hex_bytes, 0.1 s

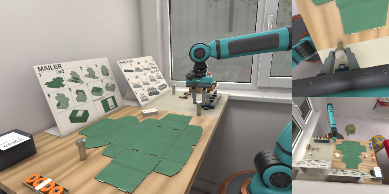R 232 262 800, 0 100 0, -87 0 50, 30. Camera 331, -2 27 96, 100 7 0

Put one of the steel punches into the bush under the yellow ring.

7F98008068028007F3FFF
